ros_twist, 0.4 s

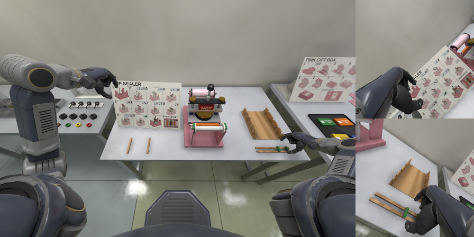R 391 -595 810, 0 11 -99, 100 -3 0, 39, tips 15 10 124, 15 84 126, 7 43 74, -10 40 66, -22 39 59. L 500 270 1097, 25 -7 -97, -93 25 -26, 25, tips 15 -19 124, 15 -75 126, 6 -43 74, -10 -40 66, -21 -39 59. Base. Head 0 52. Camera 108 -1 1414, 61 0 -79, 0 -100 0

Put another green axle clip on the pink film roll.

right_twist: {linear: {x: 0.003, y: 0.010, z: -0.096}, angular: {x: -0.01, y: 0.00, z: 0.00}}
right_gripper: {position: 0.019}
right_thumb: {thumb_x: 0.000, thumb_y: 0.035, thumb_z: 0.000}
right_index: {index_x: 0.000, index_y: -0.039, index_z: 0.000}
right_middle: {middle_x: 0.000, middle_y: 0.000, middle_z: 0.000}
right_ring: {ring_x: 0.000, ring_y: 0.000, ring_z: 0.000}
right_little: {little_x: 0.000, little_y: 0.000, little_z: 0.000}
left_twist: {linear: {x: 0.000, y: 0.000, z: 0.000}, angular: {x: 0.00, y: 0.00, z: 0.00}}
left_gripper: {position: 0.025}
left_thumb: {thumb_x: 0.000, thumb_y: 0.000, thumb_z: 0.000}
left_index: {index_x: 0.000, index_y: 0.000, index_z: 0.000}
left_middle: {middle_x: 0.000, middle_y: 0.000, middle_z: 0.000}
left_ring: {ring_x: 0.000, ring_y: 0.000, ring_z: 0.000}
left_little: {little_x: 0.000, little_y: 0.000, little_z: 0.000}
cmd_vel: {linear: {x: 0.000, y: 0.000}, angular: {z: 0.000}}
head: {pan: 0.00, tilt: 0.00}
